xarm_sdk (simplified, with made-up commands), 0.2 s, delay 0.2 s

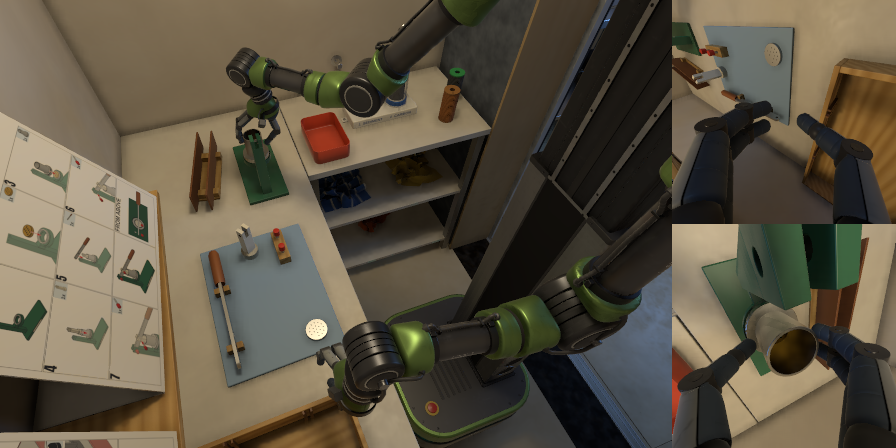R 487 -624 170, 37 -6 -93, 92 -16 37, 61, tips 0 -40 145, 12 38 147, -12 39 148. L 498 120 198, 20 -56 -80, 6 83 -56, 28, tips 0 23 145, 12 -22 147, -12 -22 147. Base. Camera 553 364 993, -18 -58 -80, -94 33 -2
right.set_servo_cartesian([486.6, -624.1, 170.3, 158.2, 0.0, 80.4])
right.set_gripper_position(412)
right.move_thumb(0.0, -39.8, 145.0)
right.move_index(11.5, 38.0, 147.3)
right.move_middle(-11.5, 38.9, 147.7)
left.set_servo_cartesian([498.1, 120.0, 198.5, -145.2, 11.5, -176.3])
left.set_gripper_position(188)
left.move_thumb(0.0, 23.0, 145.4)
left.move_index(11.5, -22.1, 146.5)
left.move_middle(-11.5, -22.1, 146.5)
base.move(0.0, 0.0, 0.0)

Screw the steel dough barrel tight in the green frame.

right.set_servo_cartesian([488.0, -626.2, 170.3, 157.9, 0.2, 134.5])
right.set_gripper_position(433)
right.move_thumb(0.0, -40.5, 145.0)
right.move_index(11.5, 40.8, 146.4)
right.move_middle(-11.5, 40.9, 146.7)
left.set_servo_cartesian([498.4, 120.0, 198.4, -145.2, 11.5, -176.3])
left.set_gripper_position(192)
left.move_thumb(0.0, 23.4, 145.3)
left.move_index(11.5, -22.4, 146.6)
left.move_middle(-11.5, -22.4, 146.6)
base.move(0.1, 0.0, 0.0)
